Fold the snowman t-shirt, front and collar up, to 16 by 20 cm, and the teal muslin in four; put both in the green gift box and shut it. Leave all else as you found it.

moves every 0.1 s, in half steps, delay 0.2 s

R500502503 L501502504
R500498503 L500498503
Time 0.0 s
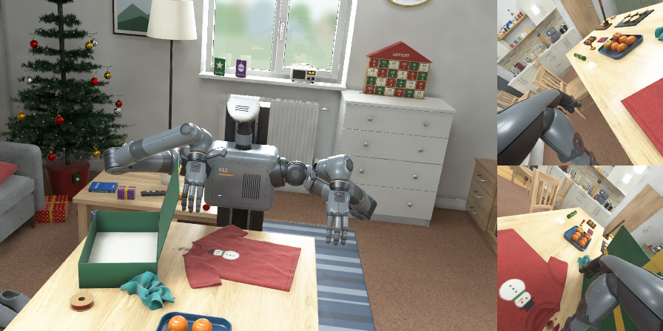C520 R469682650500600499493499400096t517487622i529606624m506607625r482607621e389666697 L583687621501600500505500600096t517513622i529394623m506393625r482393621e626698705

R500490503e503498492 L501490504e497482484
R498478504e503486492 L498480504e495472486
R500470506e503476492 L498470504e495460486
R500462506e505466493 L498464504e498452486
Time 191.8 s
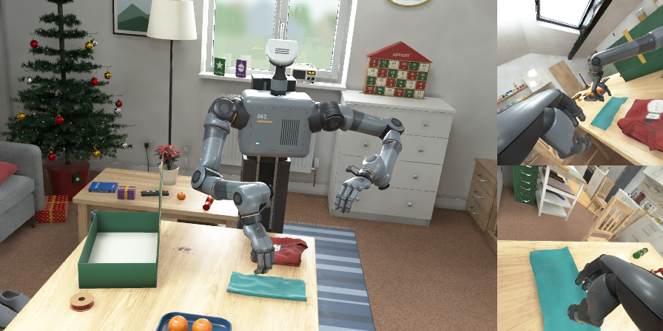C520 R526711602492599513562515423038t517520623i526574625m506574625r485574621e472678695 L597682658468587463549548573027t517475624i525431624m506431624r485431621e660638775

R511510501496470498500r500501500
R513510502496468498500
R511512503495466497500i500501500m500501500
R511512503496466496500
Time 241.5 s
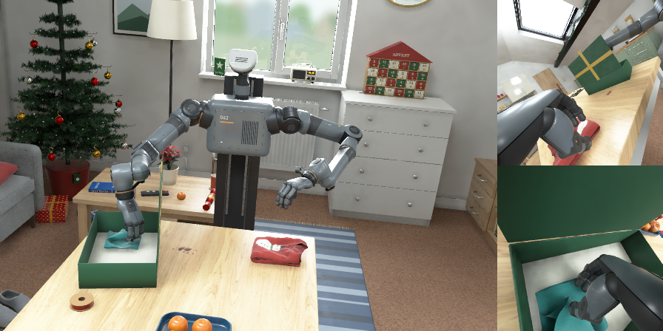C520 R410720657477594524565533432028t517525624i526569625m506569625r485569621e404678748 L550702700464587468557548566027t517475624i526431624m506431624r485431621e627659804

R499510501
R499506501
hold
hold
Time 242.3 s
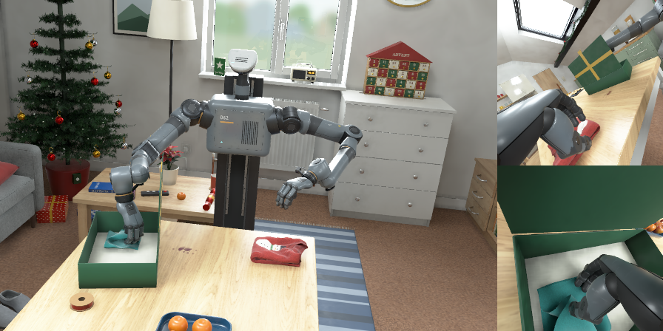C520 R408722658475594524567534434028t517525624i526569625m506569625r485569621e404678749 L550702700464587468557548566027t517475624i526431624m506431624r485431621e627659804

R487504509500494500500
R485502511500494500500
R484502509500494500500
R483502508500492500500
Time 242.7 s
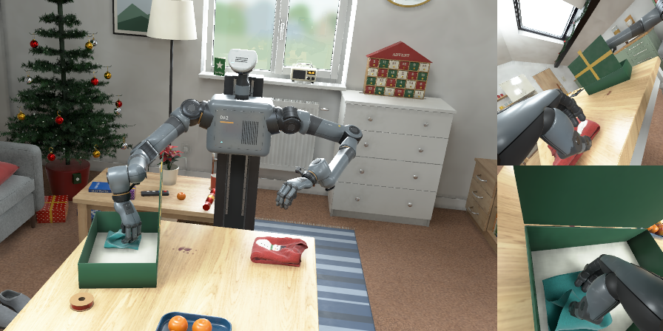C520 R405722660474594522570534438028t517525624i526569625m506569625r485569621e402678750 L550702700464587468557548566027t517475624i526431624m506431624r485431621e627659804

R483502508501492499500
R484502506501492499500
R484502506500492500500
R485502508500492500500
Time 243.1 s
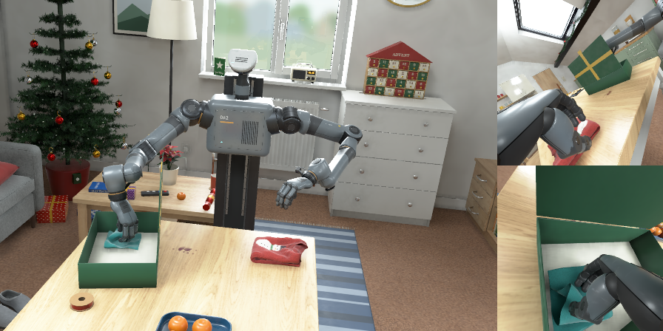C520 R402722662473594521574534442028t517525624i526569625m506569625r485569621e401678751 L550702700464587468557548566027t517475624i525431624m506431624r485431621e627659804

R487502506500492500500
R487502504500492500500
R489502502500492500500
R491500502500494500500
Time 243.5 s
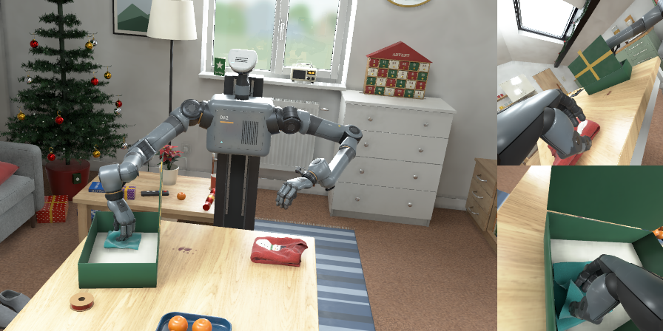C520 R398723663472594519577534447028t517525624i526569625m506569625r485569621e400677752 L550702700464587468557548566027t517475624i526431624m506431624r485431621e627659804

R493500501500494500500
R493502501500494500500
hold
hold
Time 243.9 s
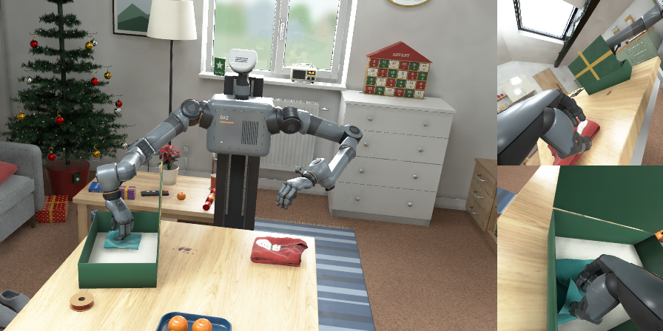C520 R397722663471594518580534450028t517525624i526569625m506569625r485569621e399676751 L550702700464587468557548566027t517475624i526431624m506431624r485431621e627659804

hold
R501500501501498501500
R500498503501496501500
R499498501501494501500
R499498501500494503500
